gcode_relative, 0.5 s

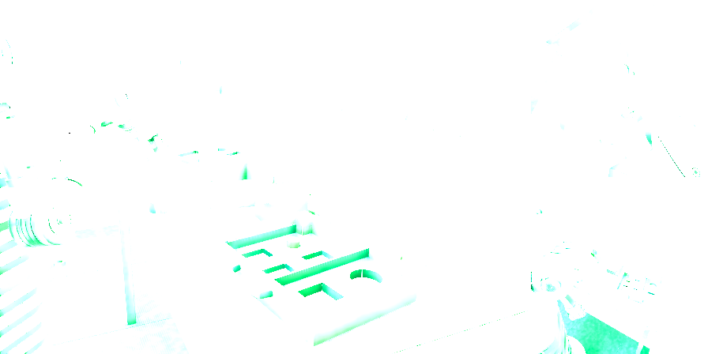R 382 -320 134, 17 -50 -85, 94 34 -1, 28, tips 15 16 124, 15 74 125, 6 45 62, -10 42 56, -22 41 51. Base. Camera -659 -993 495, 89 33 -31, 35 -93 2

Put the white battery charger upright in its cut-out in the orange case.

G91 G1 X-0.4 Y-0.6 Z0.0 A0.0 B0.0 C0.0 S13.2
M100 (thumb) 1.1 -0.3 0.7
M100 (base) -49.3 -52.6 -1.1
